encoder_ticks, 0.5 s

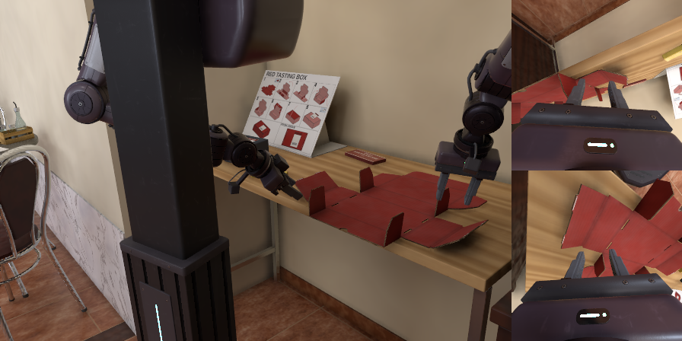R joints 17 81 -57 106 -36 -10 83, 375 -349 94, 24 22 -95, -33 94 13, 46. L joints -18 27 -58 104 35 -26 -14, 329 28 54, 70 -25 -67, 58 75 33, 43. Torso joints 888. Base. Camera -561 -536 481, 75 58 -33, 59 -80 -6
2241,2966,1394,3255,1644,1935,2995,46,1842,2358,1390,3227,2448,1754,1892,43,888,0,0,2048

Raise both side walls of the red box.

2142,3051,1350,3298,1864,1946,3135,46,1860,2336,1578,3281,2149,1553,2183,43,888,0,0,2048
